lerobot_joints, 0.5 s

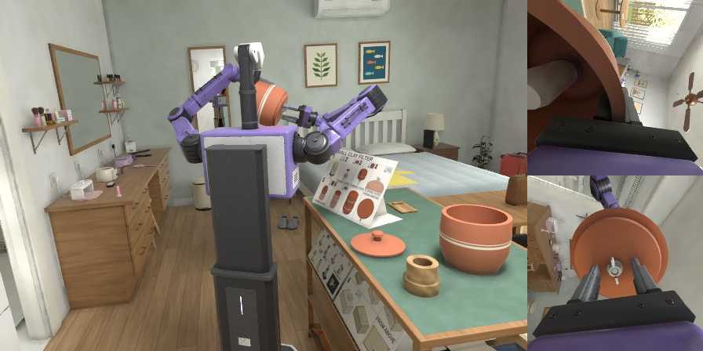R joints 141 44 37 109 83 -71 -43, 475 -36 470, -2 96 27, -43 -25 86, 55. L joints 114 42 108 87 -12 -75 -103, 468 22 595, 1 -94 -34, -1 -34 94, 14. Torso joints 822. Base. Camera -1206 -437 601, 92 29 -25, 29 -96 -6
{"right_j1.pos": 140.6, "right_j2.pos": 43.9, "right_j3.pos": 36.6, "right_j4.pos": 109.3, "right_j5.pos": 83.3, "right_j6.pos": -71.0, "right_j7.pos": -43.3, "right_grip.pos": 58, "left_j1.pos": 114.3, "left_j2.pos": 42.3, "left_j3.pos": 107.8, "left_j4.pos": 87.0, "left_j5.pos": -11.7, "left_j6.pos": -74.7, "left_j7.pos": -102.6, "left_grip.pos": 15, "t1.pos": 821.8, "forward.pos": 0.0, "left.pos": 0.0, "turn_left.pos": 0.0}

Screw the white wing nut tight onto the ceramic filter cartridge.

{"right_j1.pos": 140.2, "right_j2.pos": 44.6, "right_j3.pos": 36.6, "right_j4.pos": 109.6, "right_j5.pos": 83.5, "right_j6.pos": -71.4, "right_j7.pos": -42.4, "right_grip.pos": 0, "left_j1.pos": 114.7, "left_j2.pos": 42.4, "left_j3.pos": 108.0, "left_j4.pos": 87.1, "left_j5.pos": -11.7, "left_j6.pos": -74.8, "left_j7.pos": -102.4, "left_grip.pos": 0, "t1.pos": 822.4, "forward.pos": 0.0, "left.pos": 0.0, "turn_left.pos": 0.0}
